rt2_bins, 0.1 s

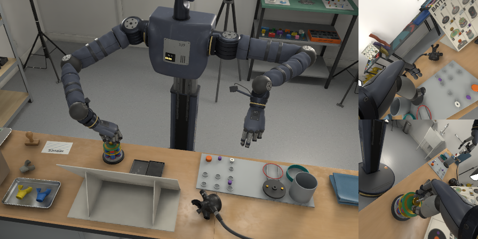R 489 -188 102, 0 1 -100, -39 92 0, 20, tips 15 28 125, 24 63 126, 7 63 126, -10 40 66, -22 39 60. L 441 380 233, 0 0 -100, -100 0 0, 31, tips 15 -24 125, 24 -70 126, 6 -70 125, -10 -40 66, -21 -39 59. Base. Camera 1375 335 1112, -73 -18 -66, -26 96 3

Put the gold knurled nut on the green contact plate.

0 128 128 128 128 128 88 240 128 134 127 128 126 127 128 130 127 128 128 127 128 128 128 128 128 128 128 128 128 174 128 128 128 128 128 128 128 128 128 128 128 128 128 128 128 128 128 128
